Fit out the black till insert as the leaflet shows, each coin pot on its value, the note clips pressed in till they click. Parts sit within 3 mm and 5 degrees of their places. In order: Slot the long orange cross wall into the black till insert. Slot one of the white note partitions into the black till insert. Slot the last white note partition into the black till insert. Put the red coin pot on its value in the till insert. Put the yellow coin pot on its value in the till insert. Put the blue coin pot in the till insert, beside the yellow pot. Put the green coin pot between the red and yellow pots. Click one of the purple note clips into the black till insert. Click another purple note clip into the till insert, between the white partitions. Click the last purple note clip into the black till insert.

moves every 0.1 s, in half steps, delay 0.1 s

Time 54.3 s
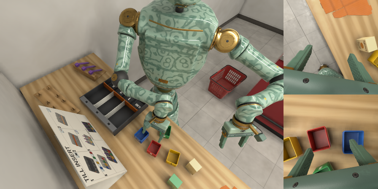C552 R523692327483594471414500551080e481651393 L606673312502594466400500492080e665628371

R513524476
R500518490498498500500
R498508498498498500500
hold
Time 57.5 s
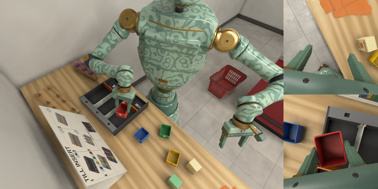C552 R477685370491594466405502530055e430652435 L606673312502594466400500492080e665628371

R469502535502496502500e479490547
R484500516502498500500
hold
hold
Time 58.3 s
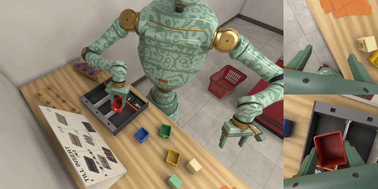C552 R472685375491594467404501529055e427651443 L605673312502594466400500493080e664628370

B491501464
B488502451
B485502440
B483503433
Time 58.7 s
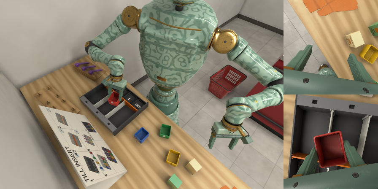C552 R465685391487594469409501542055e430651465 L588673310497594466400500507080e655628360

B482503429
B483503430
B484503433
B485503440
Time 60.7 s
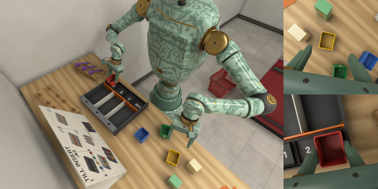C552 R457697432477594475428501570055e454656515 L547673316486594469408500540080e627628341

R500534502
R500528502
R500522500
R500516500
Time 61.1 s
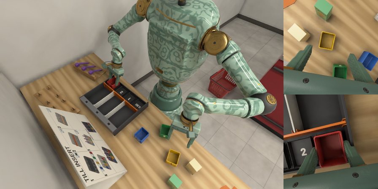C552 R457704432476594475428501570055e456658517 L547672316486594469408500540080e627628341

R500512500
hold
R500502502500498500500
hold
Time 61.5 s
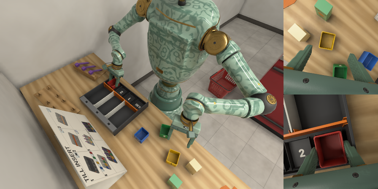C552 R457705432476594474428501569055e456658517 L547672316486594469408500540080e627628341

hold
R502500502502500500510 L500512498
R502498502502500500505 L500528496
R500482500 L500548492
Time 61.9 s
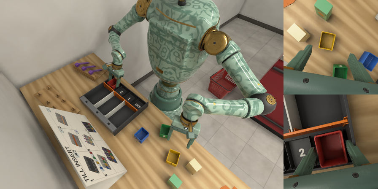C552 R457705432476594475428500569060e456658517 L547676315486594469408500540080e627630341

R498460500 L500564490
R492432502 L500568488
R482412508 L500566488
R449422521498496500500 L500550492498500500500
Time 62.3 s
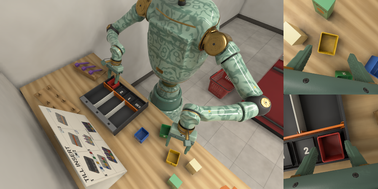C552 R455692433476594475428500569060e452653516 L547690312486594469408500540080e626636343

R413446536498494500500 L500532496
R393466545498492500500 L500514498
R387478547498490500500
R385484547498490502500
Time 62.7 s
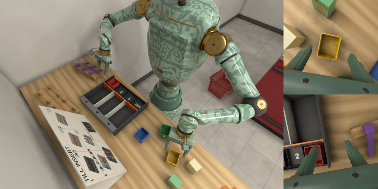C552 R434683442478593472423501564060e448639529 L547695312486594468408500540080e626638344

R385484547498492502500
R387484547498492502500e503470530
R389484547498492502500
R397486545498492504500
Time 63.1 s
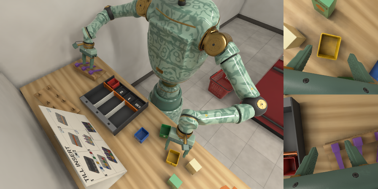C552 R409680452479593469419502559060e449632536 L547695312486594468408500540080e626638344

R409486539498492504500
R433490528500494502500
R456494517500496502500
R480496509
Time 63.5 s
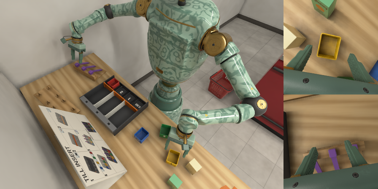C552 R394678459479592467417501555060e448631535 L547695312486594468408500540080e626638344

R496498502
hold
hold
L502518498
L504536494500498500500
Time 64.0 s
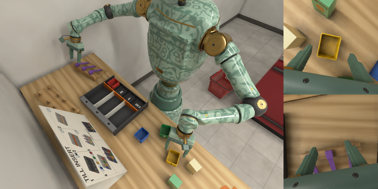C552 R393677459478592467417500555060e448631535 L547695312486594468408500540080e625638344

L502544490
L498544488
L496538488
L498526490500500500472
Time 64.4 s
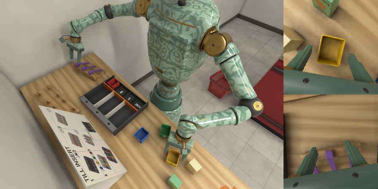C552 R393677459478592467417500555060e448631535 L547705310487594469408500539080e623643346

L498512496
hold
hold
L502498500
L502484500
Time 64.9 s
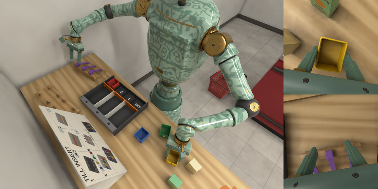C552 R393677459478592467417500555060e448631535 L547707309487594469408500539055e623644346

L500466500
L500442500
L498424506
L485418528500504500500
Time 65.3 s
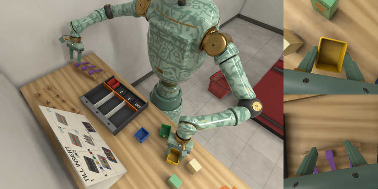C552 R393677459478592467417500555060e448631535 L547698309487594468408500539055e624639344

L466428557500506500500
L448456581500508500500
L439486598502510500500
L433498606502512500500
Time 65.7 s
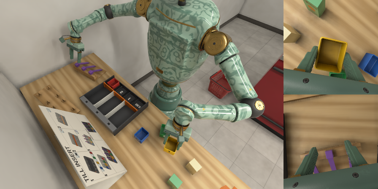C552 R393677459478592467417500555060e448631535 L540686319485594468409500542055e621639342

L435500606500512500500
L433500606500512500500
L435500606502512500500
L435500606502512500500e404538519
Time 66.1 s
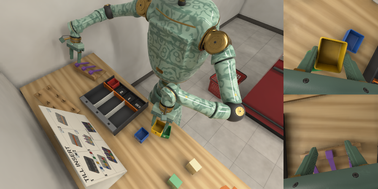C552 R393677459478592467417500555060e448631535 L524686345482594470414500551055e600650343

L435500606500512500500e399534525
L435500604500512500500e399522525
L435498604500512500500e397514529
L435498604502512500500e393494525
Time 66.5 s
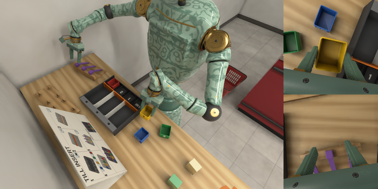C552 R393677459478592467417500555060e448631535 L509686368480594472419500558055e577655349

L435500606502512500500e393480525
L435500604502512500500e393470529
L437500602502510500500e401480545
L445508592502510502500e426502558
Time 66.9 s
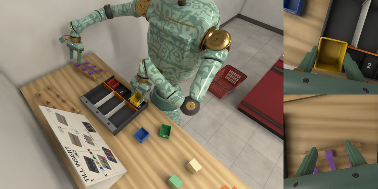C552 R393677459478592467417500555060e448631535 L495686391478594473424501565055e554650356

L454518577502510502500e450518561
L473530545
L490532514
L500522500
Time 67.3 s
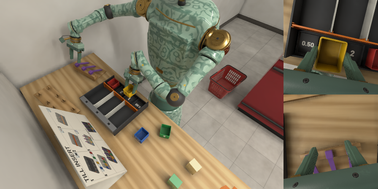C552 R393677459478592467417500555060e448631535 L487690405477594475428500569055e548655366

hold
hold
hold
L496504500
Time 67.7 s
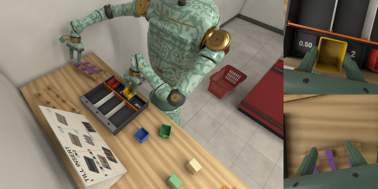C552 R393677459478592467417500555060e448631535 L487692404476594476428500569055e548655366

L490512500500498500500
L492524502
L498532502
L500536500
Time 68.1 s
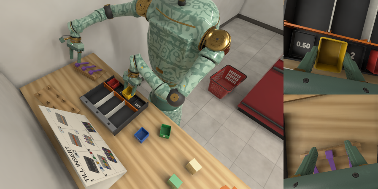C552 R393677459478592467417500555060e448631535 L485696405477594475427500568055e549657368

L502536498
L502528500
L500520502
L500516500
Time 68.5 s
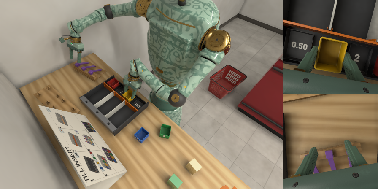C552 R393677459478592467417500555060e448631535 L485703405477594475427500568055e551660369

L500512500
L502506500
hold
hold
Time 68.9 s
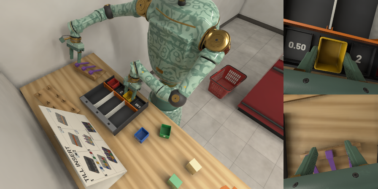C552 R393677459478592467417500555060e448631535 L485705405476594475427500568055e552660369

L500500500500500498510
L500500500500500498505
hold
hold
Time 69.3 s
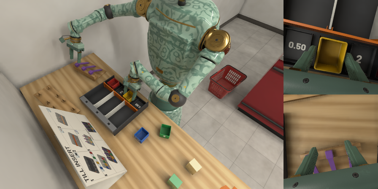C552 R393677459478592467417500555060e448631535 L485705405477594475427500568060e551660369

L502490500
L502474500
L504454492
L509434480
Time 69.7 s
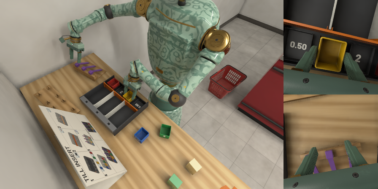C552 R393677459478592467417500555060e448631535 L485702404477594475427500568060e551659368

L521438451
L534462417
L543484397498500500520
L545494393
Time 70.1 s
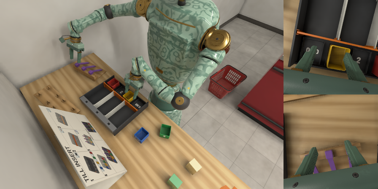C552 R393677459478592467417500555060e448631535 L491691391477594475427500569061e559654356

L545498391
L545500391500498500500
L545500393
L545498393
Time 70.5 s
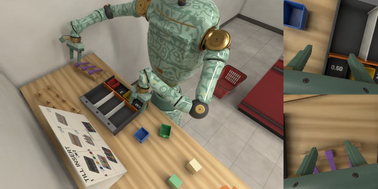C552 R393677459478592467417500555060e448631535 L500691367477594475427500568080e578650345

L541500397
L535506407
L524514431498500500500
L509520458
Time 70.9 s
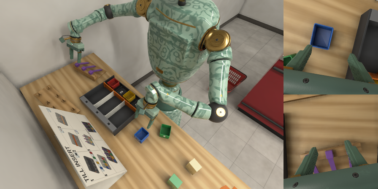C552 R393677459478592467417500555060e448631535 L508692346477594475427500568080e592646341

L500518482
L498510496
hold
hold
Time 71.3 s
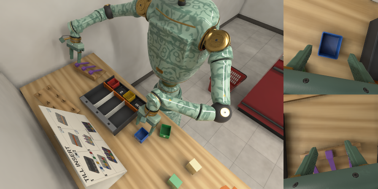C552 R393677459478592467417500555060e448631535 L509695342477594474427501568080e592647341

hold
hold
L498516496
L496532492500502500500
L492542488
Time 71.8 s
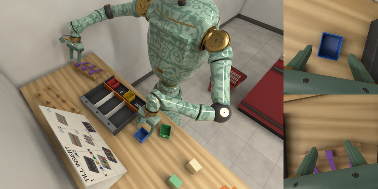C552 R393677459478592467417500555060e448631535 L508699341477594475427501569080e592649342

L492544488
L492536490
L494524494500500502471
L498512496
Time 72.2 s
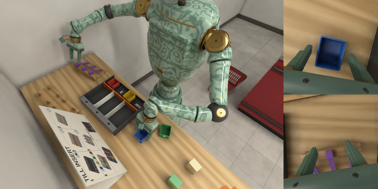C552 R393677459478592467417500555060e448631535 L506707339477594475427500569073e591651344

hold
L500500500
L500498500
L500486500
L502470500
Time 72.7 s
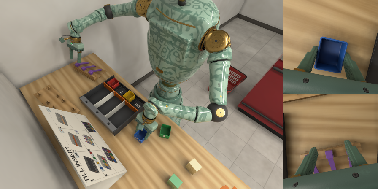C552 R393677459478592467417500555060e448631535 L506707339476594475427500569055e591651344

L502448500
L500430506
L497420524
L495422548
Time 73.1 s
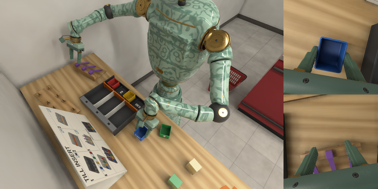C552 R393677459478592467417500555060e448631535 L506694340476594475427500569055e590646341

L492450580500500498500
L489480604
L487496614
L487498616
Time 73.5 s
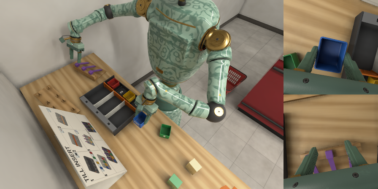C552 R393677459478592467417500555060e448631535 L504685358476594474427501569055e580647342

L487500614
L487502612e425514536
L489512596e437518540
L492522578e453520537
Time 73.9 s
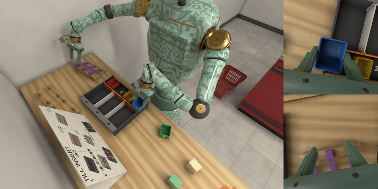C552 R393677459478592467417500555060e448631535 L501686383476594474428500569055e565650349

L497528544e481522527
L498530516
L500518500
L502506500
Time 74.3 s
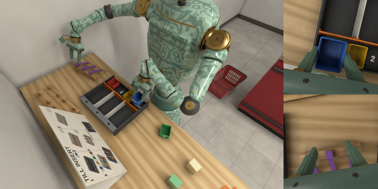C552 R393677459478592467417500555060e448631535 L500692391476594475427500569055e563654353

hold
hold
L498504500500498500500
L496510500
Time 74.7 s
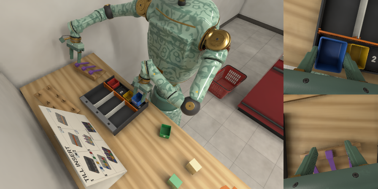C552 R393677459478592467417500555060e448631535 L500692391476594475427500569055e563654354

L496522500
L500532500
L502536502
L500534500
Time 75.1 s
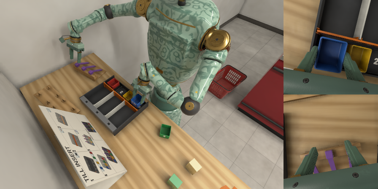C552 R393677459478592467417500555060e448631535 L500698391477594474427500568055e565657356

L500528500
L502522500
L502516500
L500512500
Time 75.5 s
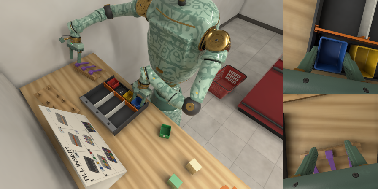C552 R393677459478592467417500555060e448631535 L500704391477594474427501568055e567659357

hold
hold
L502500500
hold
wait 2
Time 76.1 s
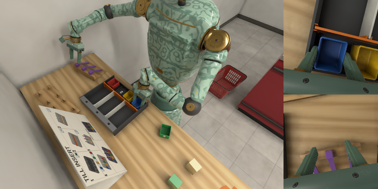C552 R393677459478592467417500555060e448631535 L500705391476594474427500568055e567660357

L500500500500500500510
L500500500500500500505
hold
hold
L500490500
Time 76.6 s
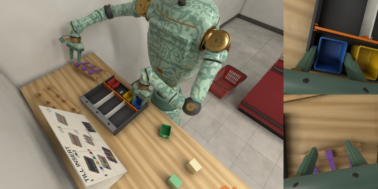C552 R393677459478592467417500555060e448631535 L500705391476594474427500568060e567660357

L500472500
L508450494500498500500
L523432481500492500500
L547438459500484498500
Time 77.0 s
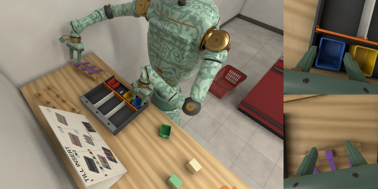C552 R393677459478592467417500555060e448631535 L501698390476594474426500567060e566656354

L570464434500476498500
L588486418500470500520
L594498413500468500500
L594500413500468498500e613474469
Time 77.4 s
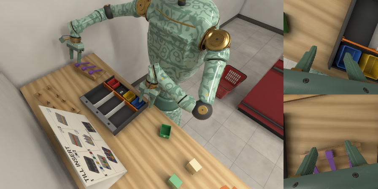C552 R393677459478592467417500555060e448631535 L516691375481594471415499553081e583649343

L594500413500466498500
L588502418500468498500
L578506426500472500500
L556512440500480500500
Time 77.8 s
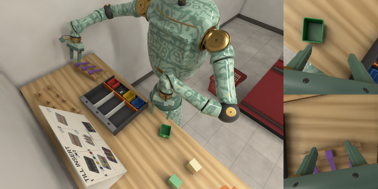C552 R393677459478592467417500555060e448631535 L535691356489594467405500531080e607641339

L529522463498490500500
L510522482
hold
hold
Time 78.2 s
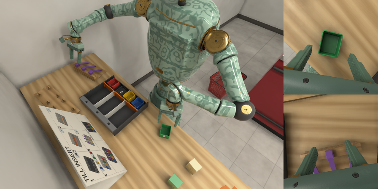C552 R393677459478592467417500555060e448631535 L541695349491594466403500525080e613640340

hold
L500500500
L500502500
L500516494
L500530488
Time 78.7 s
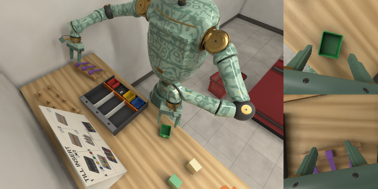C552 R393677459478592467417500555060e448631535 L541696349491594466403500525080e613641340

L498540484
L496544484
L498536486
L500526490500500500472
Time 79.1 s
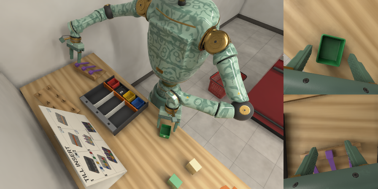C552 R393677459478592467417500555060e448631535 L540705346492594466403500525080e613643342

L500512496
hold
L500502500
L500500500
L500486500
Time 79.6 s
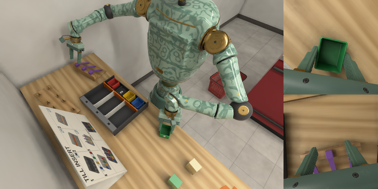C552 R393677459478592467417500555060e448631535 L540707345492594466403500525056e613644342

L500468500
L500442500
L496422504500502500500
L479418525500506498500
